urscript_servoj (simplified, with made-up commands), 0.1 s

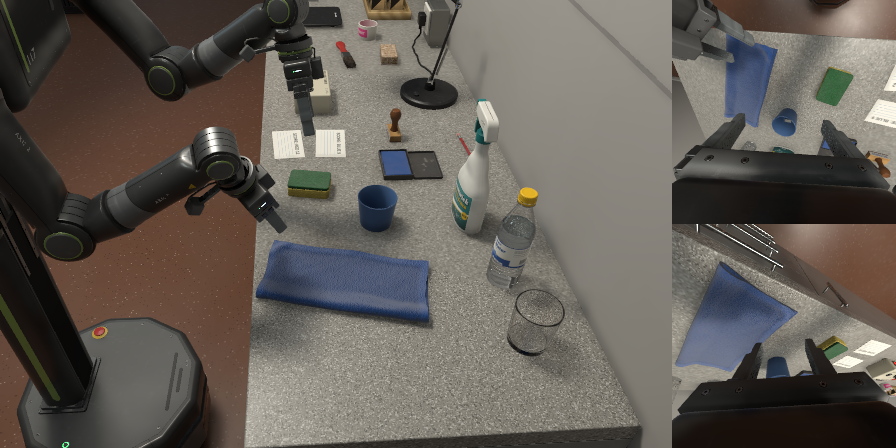R joints 14 0 108 17 -99 -22, 517 -154 1028, 34 30 -89, -54 84 8, 60. L joints 45 -16 83 4 -113 22, 595 -11 1146, 16 -26 -95, 2 97 -26, 110. Torso joints 919. Camera 574 -953 1716, 6 74 -67, 100 -7 2
right: servoj([0.2358, 0.0004, 1.8837, 0.2959, -1.7203, -0.3905])
right: rq_move(116)
left: servoj([0.7912, -0.2770, 1.4545, 0.0633, -1.9672, 0.3869])
left: rq_move(0)
set_torso([0.919])

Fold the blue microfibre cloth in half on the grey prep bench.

right: servoj([0.1711, 0.0046, 2.0383, 0.3160, -1.8013, -0.3737])
left: servoj([0.7915, -0.2767, 1.4533, 0.0633, -1.9662, 0.3869])
